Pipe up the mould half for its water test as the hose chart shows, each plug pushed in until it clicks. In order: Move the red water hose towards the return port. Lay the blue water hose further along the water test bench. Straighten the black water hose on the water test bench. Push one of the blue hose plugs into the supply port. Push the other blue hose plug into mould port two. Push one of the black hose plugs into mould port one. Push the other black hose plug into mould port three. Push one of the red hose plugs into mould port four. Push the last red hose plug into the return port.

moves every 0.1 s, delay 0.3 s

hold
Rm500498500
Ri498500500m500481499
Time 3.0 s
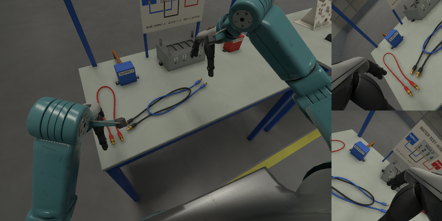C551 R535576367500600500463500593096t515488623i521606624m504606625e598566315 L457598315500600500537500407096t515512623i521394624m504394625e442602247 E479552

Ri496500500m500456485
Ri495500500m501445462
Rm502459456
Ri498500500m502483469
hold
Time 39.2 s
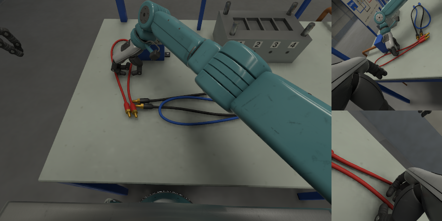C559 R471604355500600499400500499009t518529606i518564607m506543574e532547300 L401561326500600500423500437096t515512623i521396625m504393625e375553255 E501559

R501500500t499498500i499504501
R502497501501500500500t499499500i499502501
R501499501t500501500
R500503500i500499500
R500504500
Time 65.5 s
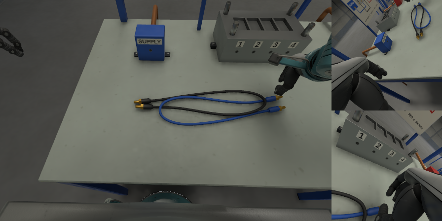C559 R584586327500600500553500585011t517529606i518565608m506544574e633529267 L401562326500600500423500437096t515512623i521396625m504393625e375553255 E501559

hold
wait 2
R498506503500501500500
R496513506500502500500i499499500
R495520508500503500500e492503514
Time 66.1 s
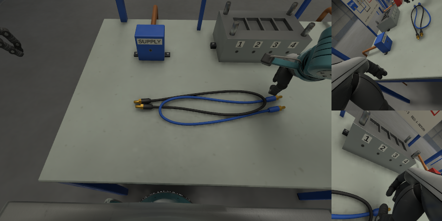C559 R583586327500600500553500585011t517529606i518565608m506544574e632529268 L401561326500600500423500437096t515512623i521396625m504393625e375553255 E501559

R495525509500503500500i500499500e490505516
R496527508500503500500e492508514
R497527505
R498522503
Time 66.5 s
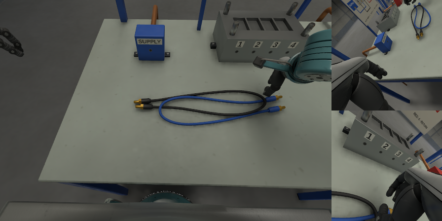C559 R581593330500600500555500583010t517529606i517565608m506544574e629530274 L401562326500600500423500437096t515512623i521396625m504393625e375553255 E501559

R500516501
R500509500
hold
R500504499500501500500t501505500i501495500
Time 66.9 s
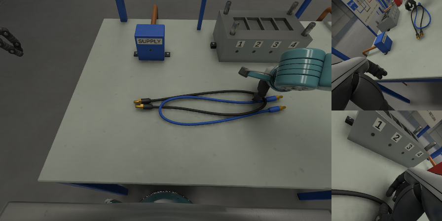C559 R580603332500600499557501582010t517529606i518565608m506544574e627534277 L401561325500600500423500437096t515512623i521396625m504393625e375553255 E501559

hold
Ri500495500
Rt501502500i500495500
Rt501499500i500495500
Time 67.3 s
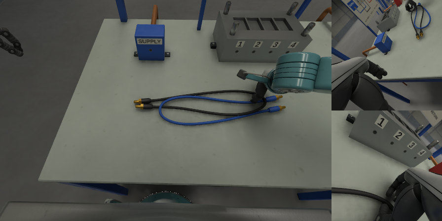C559 R580603332499600499558501582008t517530606i518562608m506544574e627534277 L401561325500600500423500437096t515512623i521396625m504393625e375553255 E501559

Ri501495500
Ri501495500
Ri501495499
Ri500495499
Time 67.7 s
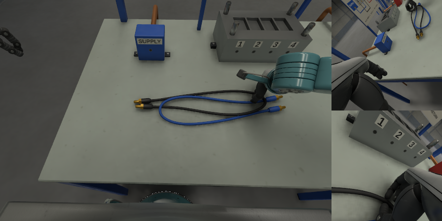C559 R580603332499600499558501582005t517530606i519557608m506544574e627534277 L401561325500600500423500437096t515512623i521396625m504393625e375553255 E501559

Ri500495499
Ri500498499
Rt501503499m500500499
Rt501506498i501496497m500500497
